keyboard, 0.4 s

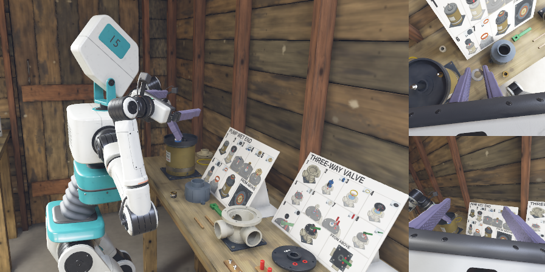R -74 193 1155, 52 7 85, 79 33 -51, 128. L -105 416 1581, 46 89 -3, -6 -1 -100, 29. Base. Camera 656, 1 25 97, 100 -2 0

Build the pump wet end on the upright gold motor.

L> d1 r33 w86 q2 x10
